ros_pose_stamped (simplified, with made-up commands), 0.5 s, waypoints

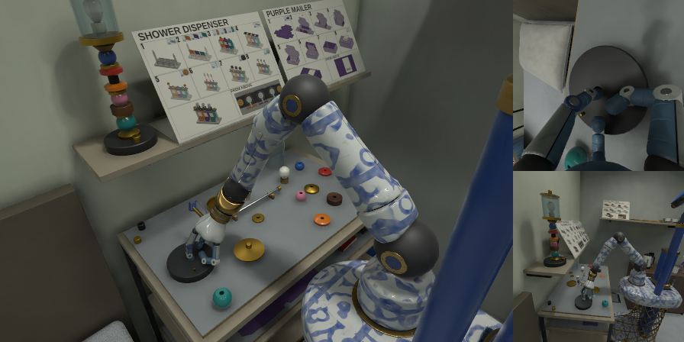R 530 223 39, 22 57 -79, -26 -75 -61, 10, tips 0 1 146, 16 9 108, -16 9 108. Base. Camera -98 485 734, 65 -54 -54, -66 -75 -5
pose: {position: {x: 0.5296, y: 0.2230, z: 0.0387}, orientation: {x: -0.933, y: 0.160, z: -0.063, w: 0.315}}
gripper: {position: 0.0096}
thumb: {thumb_x: 0.0000, thumb_y: 0.0008, thumb_z: 0.1461}
index: {index_x: 0.0163, index_y: 0.0094, index_z: 0.1083}
middle: {middle_x: -0.0163, middle_y: 0.0091, middle_z: 0.1079}
base: {forward: 0.0000, left: 0.0000, turn_left: 0.000}

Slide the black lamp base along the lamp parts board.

pose: {position: {x: 0.4834, y: 0.2428, z: 0.0383}, orientation: {x: -0.934, y: 0.155, z: -0.054, w: 0.317}}
gripper: {position: 0.0090}
thumb: {thumb_x: 0.0000, thumb_y: 0.0000, thumb_z: 0.1468}
index: {index_x: 0.0162, index_y: 0.0093, index_z: 0.1078}
middle: {middle_x: -0.0164, middle_y: 0.0091, middle_z: 0.1078}
base: {forward: 0.0003, left: -0.0001, turn_left: -0.001}
